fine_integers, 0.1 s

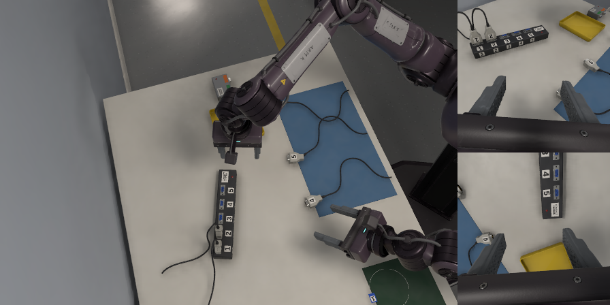R 496 -482 193, -1 0 -100, 57 -82 -1, 73. L 506 -217 153, 6 -86 -51, -100 -7 0, 70. Camera 900 -115 1236, -33 -33 -88, -61 79 -7
49641,-48179,19341,-29922,-9399,90,7251,50556,-21651,15266,16547,-15389,9490,6970

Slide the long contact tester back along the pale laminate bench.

done
